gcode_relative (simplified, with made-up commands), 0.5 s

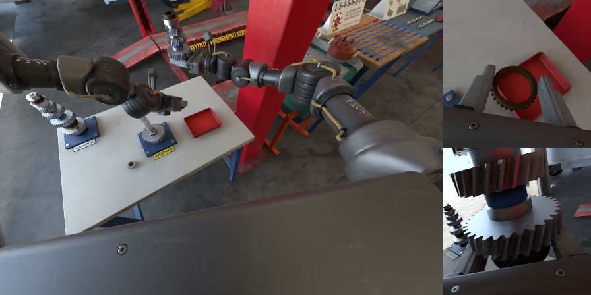R 760 55 281, 50 86 1, 86 -50 0, 63. L 605 82 186, 67 -34 -66, -44 -90 1, 53. Base. Camera 120 -11 613, 49 -9 -87, -17 -98 0

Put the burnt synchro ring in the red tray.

T1 G91 G1 X0.0 Y0.0 Z0.0 A0.0 B0.0 C0.0 S52.9
T2 G91 G1 X13.7 Y-57.9 Z-81.9 A1.3 B1.4 C5.1 S43.3
